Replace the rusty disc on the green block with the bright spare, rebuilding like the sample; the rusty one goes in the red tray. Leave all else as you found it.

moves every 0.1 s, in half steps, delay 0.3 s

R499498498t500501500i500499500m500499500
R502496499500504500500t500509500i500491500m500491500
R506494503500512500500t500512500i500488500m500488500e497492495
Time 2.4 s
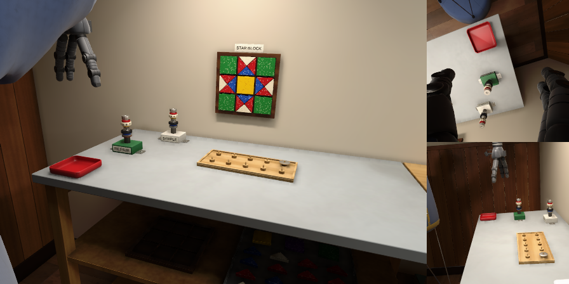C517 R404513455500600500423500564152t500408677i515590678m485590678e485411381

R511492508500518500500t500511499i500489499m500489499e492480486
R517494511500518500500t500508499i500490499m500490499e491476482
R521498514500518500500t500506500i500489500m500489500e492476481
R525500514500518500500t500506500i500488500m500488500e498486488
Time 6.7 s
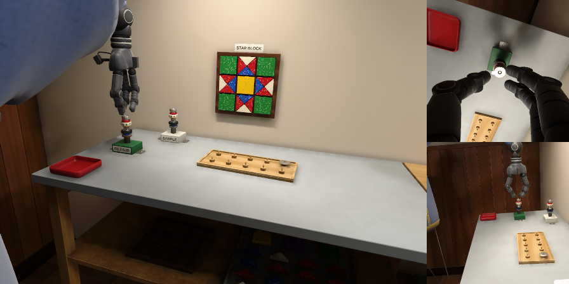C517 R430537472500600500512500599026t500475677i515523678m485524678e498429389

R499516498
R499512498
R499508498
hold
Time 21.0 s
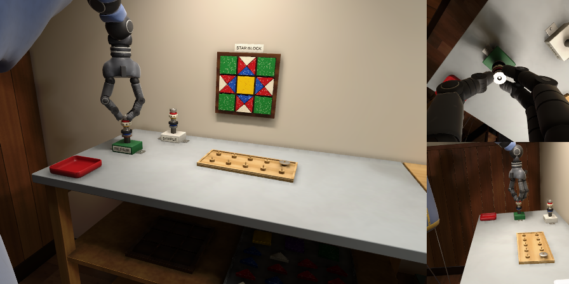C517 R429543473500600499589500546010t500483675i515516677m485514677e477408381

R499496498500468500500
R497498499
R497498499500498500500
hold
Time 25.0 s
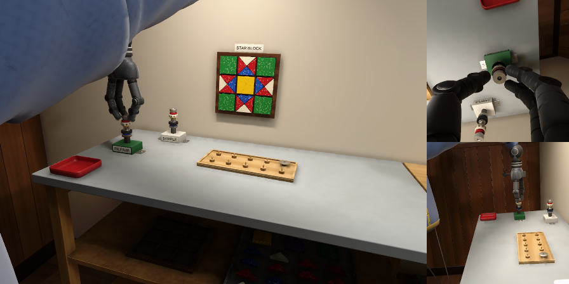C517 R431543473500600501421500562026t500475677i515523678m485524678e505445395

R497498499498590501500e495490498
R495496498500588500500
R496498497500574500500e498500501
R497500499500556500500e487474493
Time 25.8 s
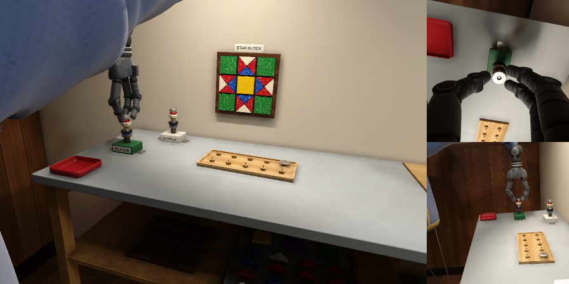C517 R430543472500600500524500597026t500475677i515523678m485524678e503441394

R499498498500498500500t500504500i500496500m500496500e494486497
R499496498500496500500t500506500i500494500m500494500e489476492
R498496496500490500500t500506500m500494500e489476492
R499498498500486500500t500506500i500494500m500494500e490480494
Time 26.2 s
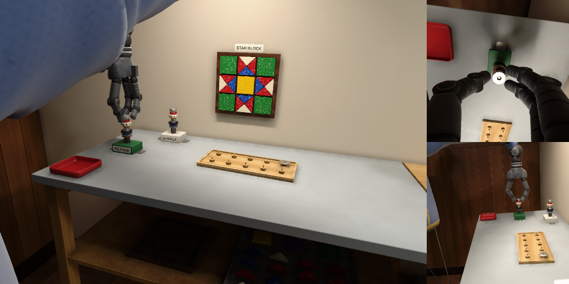C517 R430543472500600500526500597026t500475677i515523678m485524678e503440393

R500498500500476500500t500501499i500498499m500498499
R499498498500464500500t500509496i500492497m500493497
R501498497500444500500t500519491i500485493m500487494e492482493
R501498497500424500500t500525488i500481491m500482492e494484492
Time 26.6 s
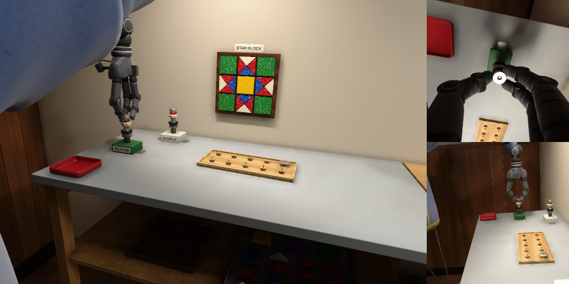C517 R430543472500600500518500598016t500480678i515519679m485518679e500435392

R502496499503408501500t500523489i500481492m500483493
R502496499501398502500
R500496500500394500500
R500496500500394500500e473462487
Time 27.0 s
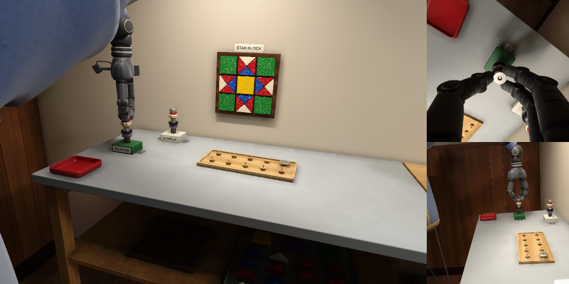C517 R430543472500600500473500596011t500483676i515517677m485516677e499431390

R500496500500394500500
R500496500501396502500e469462485
R498496501501394502500
R498496501503394501500
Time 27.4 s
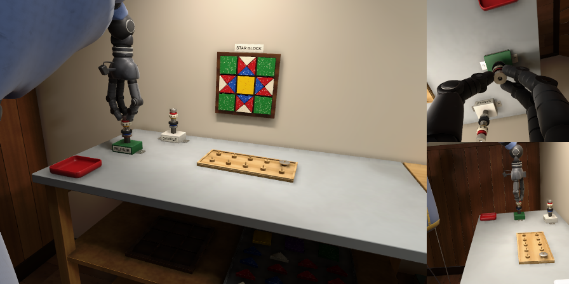C517 R431543473500600500413500550011t500483676i515517678m485516677e495425388

R497496499502392499500e461462487
R497496499500390500500
R497496499500390500500e453464484
R497496499501388502500
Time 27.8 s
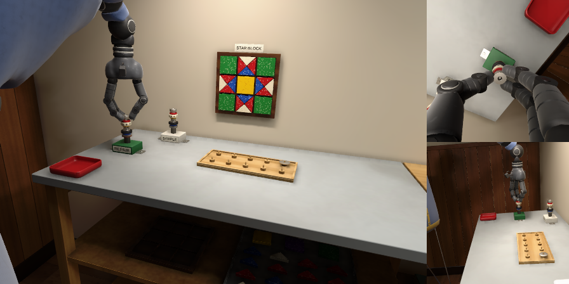C517 R431543473500600500403500475011t500483676i515517678m485516677e488417384

R496496497501396502500
R498496496501406502500e490494499
R498496496500412500500e510510506
R498496496500414500500e507508505
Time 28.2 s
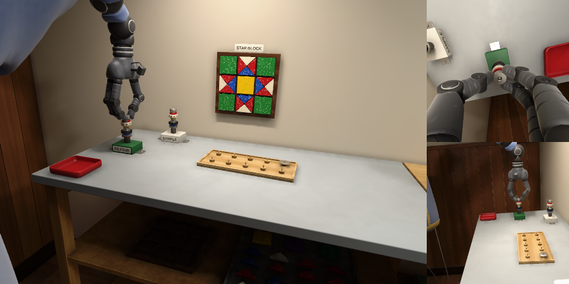C517 R430543474500600500452500412011t500483676i515517677m485516677e478408381

R498496496501416502500e505506504
R498496496501416502500e501502502
R498496496500416500500e504504503
R500496496502414499500e501504502
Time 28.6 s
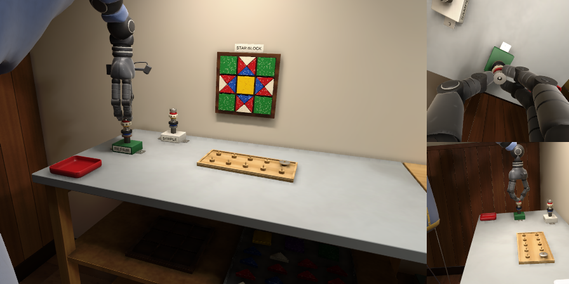C517 R430543474500600499515500401011t500482676i515516677m485515677e476408381

R500496496501414502500e501502502
R500496496501416502500e504504503
R500496496500416500500e507506505
R500496496502414499500e506506503
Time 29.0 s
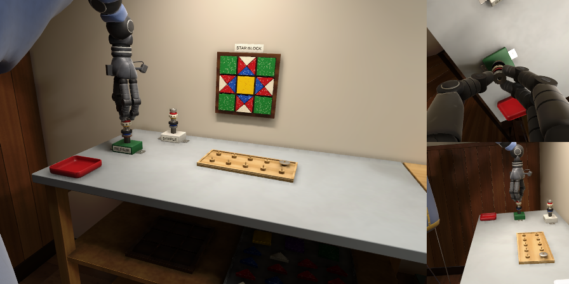C517 R429543474500600500570500429011t500482676i515516677m485515677e476408381

R500496496500416500500e506506503
R502496495500416500500e503502501
R503496496501414502500e505504502
R503496496501416502500e497498499
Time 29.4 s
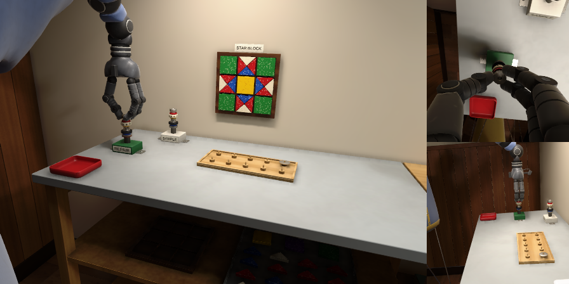C517 R429543473500600500599500483011t500482676i515517677m485515677e477408381

R503496496500414500500e498500501
R503496496500416500500e496498500
R501496497500422500500e505504502
R501496497500436500500
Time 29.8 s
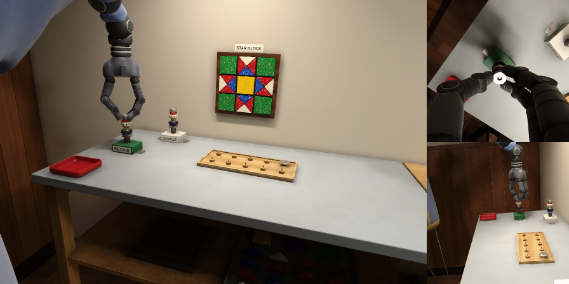C517 R429543473500600500590500544011t500482676i515517677m485515677e477407380

R502496499500456500500e500500500
Rm500486495
R502496499500496500500
R501496497500500500500
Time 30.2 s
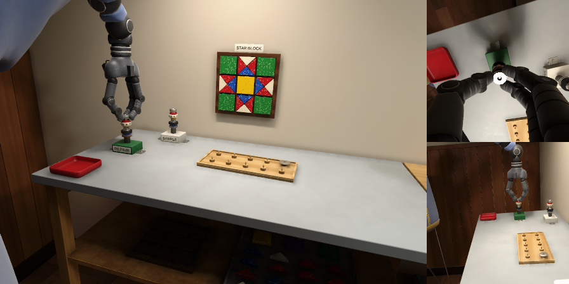C517 R429543472500600499556500583011t500482676i515517677m485515677e476407380

hold
R500496500500502500500t500513495i500490496m500492497
R500496500500504500500t500501500i500499500m500499500
R499496498500508500500t500499500i500501500m500501500
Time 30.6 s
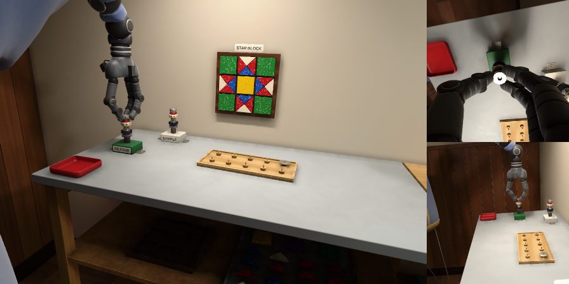C517 R429543472500600500551500586011t500483676i515517677m485515677e476407380

R499498498500514500500t500498500i500503500m500502500
R499498498500526500500t500497499i500503499m500503499
R497498499500542500500t500497500i500504500m500504500
R497498499500562500500t500498500i500503500m500503500
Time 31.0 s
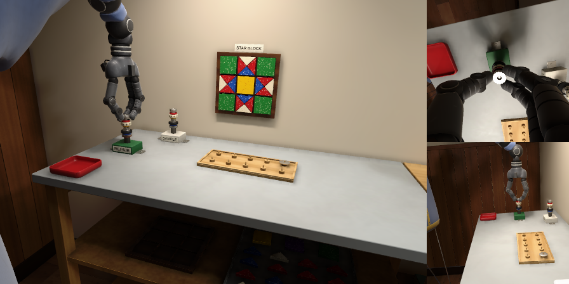C517 R430543473500600500554500584015t500480677i515518678m485517678e476407380

R498498501500584500500t500498500m500503500
R498498501499600498500t500498500m500503500
R498498501499608498500i500501500
R498498501499608498500
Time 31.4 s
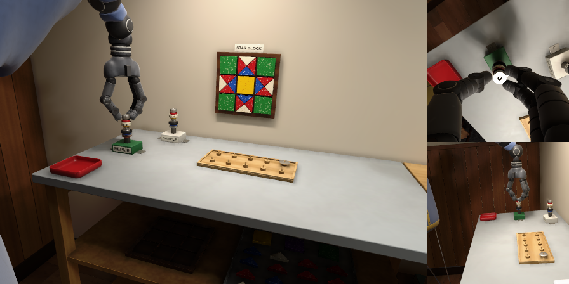C517 R429543473500600500580500559022t500477676i515522678m485521678e480410382

R498498501499606498500
R498498501499608498500
R501498502499608498500
R500498500499606498500
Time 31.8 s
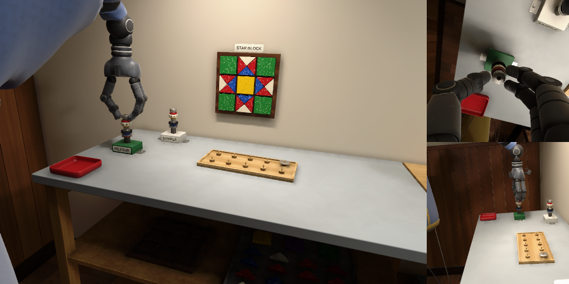C517 R429543473500600499599500485025t500476676i515523678m485523678e489418386

R500498500499608498500e524540515
R500498500499606498500
R502496499499604498500
R502498499499602498500
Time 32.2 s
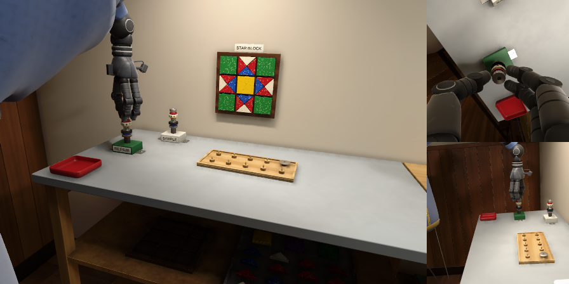C517 R429543474499600499559500419025t500475676i515523678m485523678e496427389

R502498499500602500500
R499500498500600500500e517534511
R499498498499600498500
R500498496499600498500
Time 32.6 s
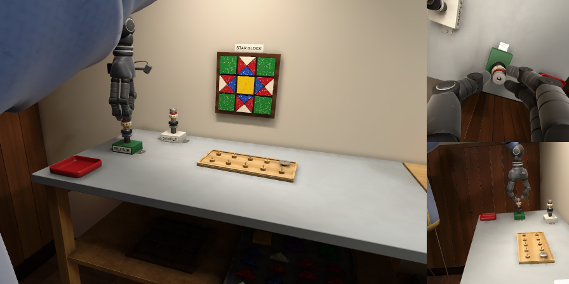C517 R430542474499600500486500401025t500475676i515523678m485523678e500435392

R500498496499596498500
R501498497499592498500e506520506
R499498498500588500500e496492497
R498498496500588500500
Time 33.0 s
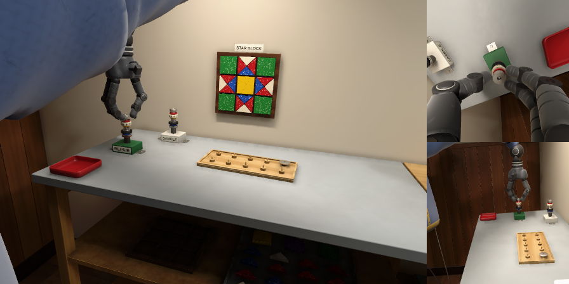C517 R431543473499600500423500437025t500475676i515523678m485523678e504442394

R498496496500588500500e505514504
R498498496500586500500e498498501
R498500496499584498500e496496500
R498498496499584498500
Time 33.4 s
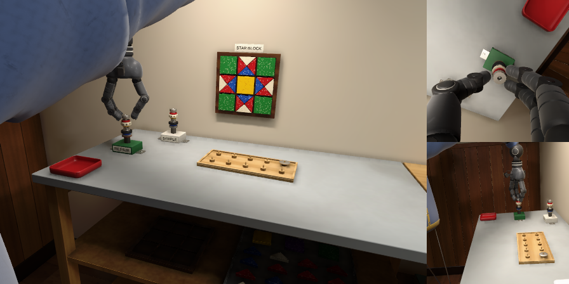C517 R431542473500600500400500497025t500475676i515523678m485523678e505444394

R498498496500584500500e501506502
R498498496500586500500e498490496
R496496497500588500500
R496498497500590500500e502508504
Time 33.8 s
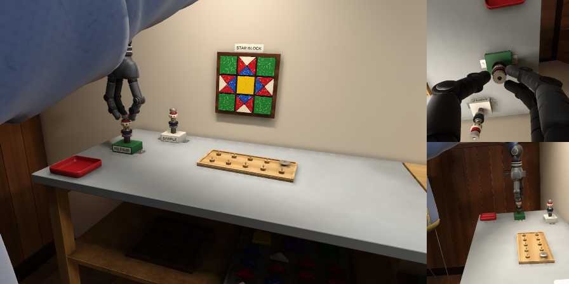C517 R431543473500600500417500556025t500475676i515523678m485523678e505445395

R497500499500590500500e496494497
R496498497500590500500
R495496498500582500500e499504503
R497498499500564500500e491480496
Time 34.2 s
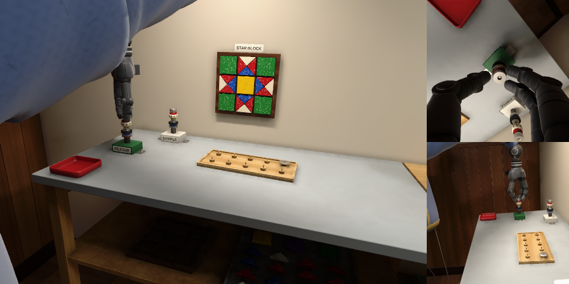C517 R430543472501600500468500595025t500475676i515523678m485523678e505444395

R497498499500542500500e486468491
R498496496500520500500
hold
R500498500
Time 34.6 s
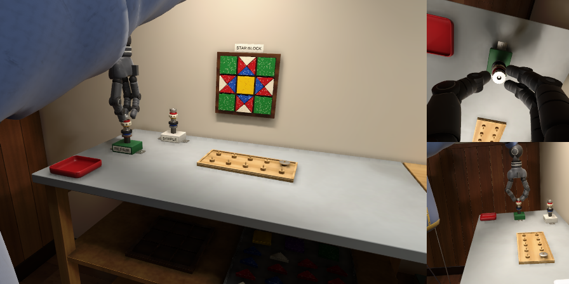C517 R430543472501600500521500598025t500475676i515523678m485523678e503442394

hold
R497498499t500504500i500496500m500496500
R496498497500498500500e494490497
R497500499500494500500t500504500i500496500e490480494
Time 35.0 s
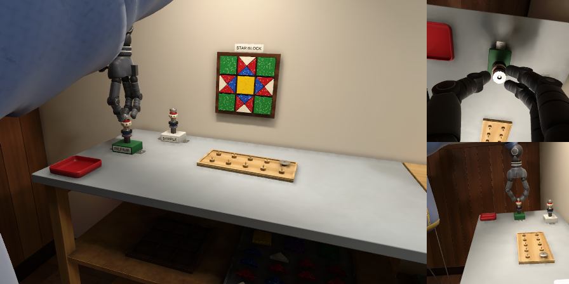C517 R430543472500600500526500597025t500475676i515523678m485523678e503439393

R499498498500490500500t500504500i500496500m500496500e489476492
R499498498500482500500t500504500i500499500e492480493
R501498497500472500500t500499500i500501500m500496500
R500498500500456500500t500507497i500494498m500496498
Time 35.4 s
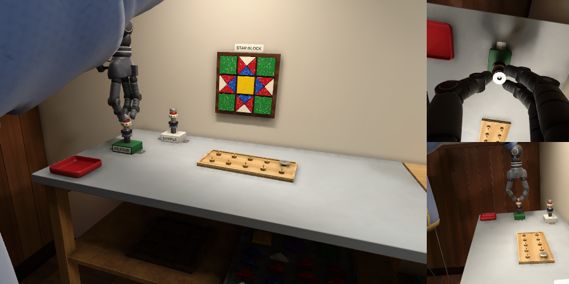C517 R430543472500600500523500597018t500480676i515520678m485520678e501437392

R500498500500436500500t500515493i500487495m500490496
R499498498501416502500t500522490i500483494m500485494
R502496499501404502500t500522490i500484494m500485494
R502496499501396502500
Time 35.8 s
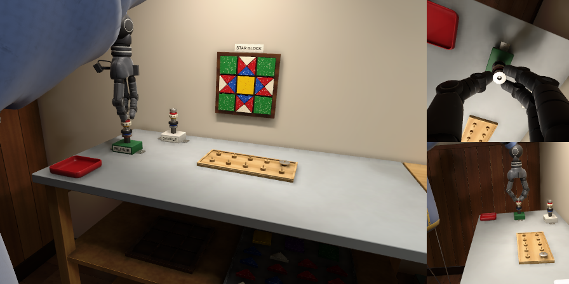C517 R430543472500600500498500600013t500482676i515518677m485516677e499433391

R500496500502394499500i500484494
R500496500502394499500e471464488
R498496501500394500500m500485494
R498496501500394500500e466462487
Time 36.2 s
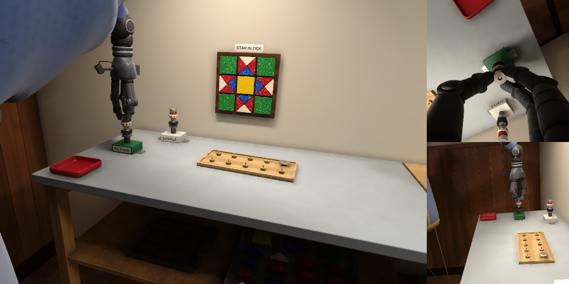C517 R431543472500600500433500574010t500484675i515517677m485515677e497428389

R498496501501394502500
R497496499501394502500e463462486
R497496499500392500500
R497496499502390499500
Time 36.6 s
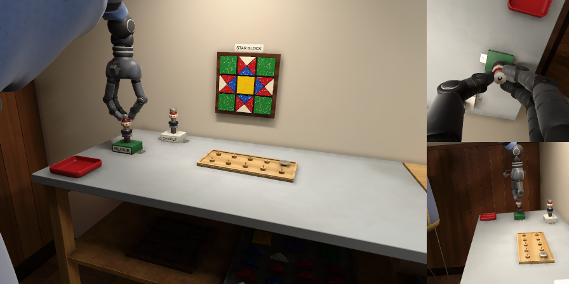C517 R431543473500600500400500506010t500483675i515516677m485515677e491419386

R497496499501388502500e455466483
R496496497501390502500
R496496497501398502500e474486494
R498498496500410500500e499502503
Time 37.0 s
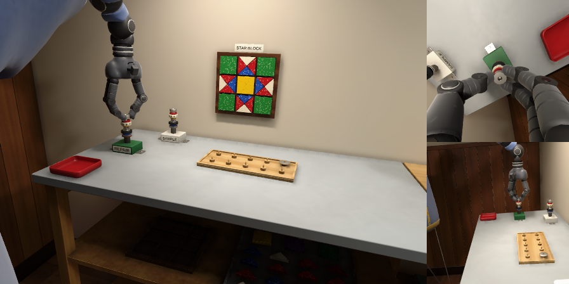C517 R430543474500600500426500433010t500483675i515516677m485515677e482411382

R498498496501414502500e513512507
R498496496503414501500e507506505
R498496496503414501500e505506504
R498498496500416500500e503506505
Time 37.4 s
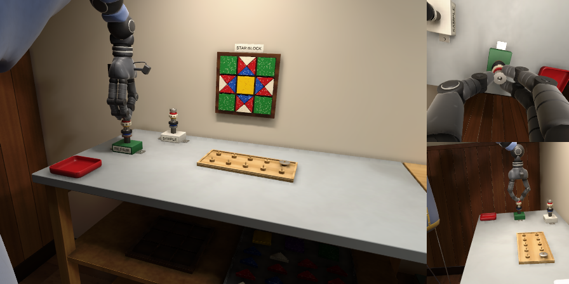C517 R430543474500600499488499401010t500483675i515516677m485515677e476407380

R498498496500416500500e499504503
R498496496500414500500e502504504
R500496496500414500500e509508504
R500498496501414502500e506506503
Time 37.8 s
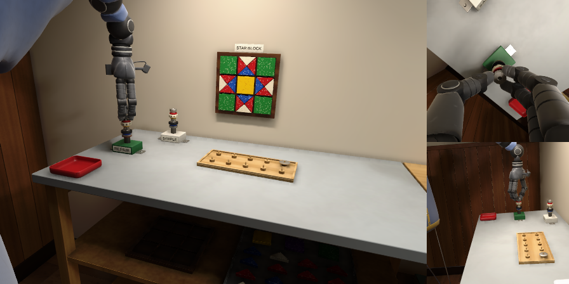C517 R429543474500600500549500413010t500483675i515516677m485515677e476408381

R501496497501416502500e506506503
R501496497500414500500e501502502
R501498497500414500500e504504503
R501496497503416501500e503502501
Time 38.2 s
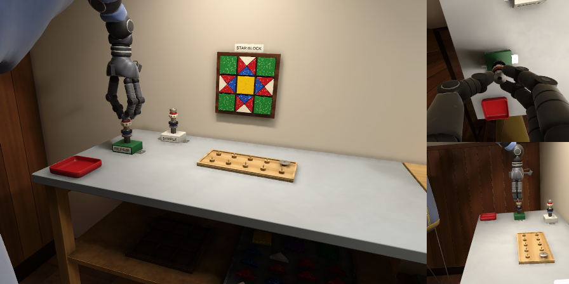C517 R429543473500600499591500458010t500483675i515516677m485515677e477408381

R501496497501416502500e504502500
R501498497500416500500e504504503
R501498497500416500500e501502502
R501496497500416500500e496498497
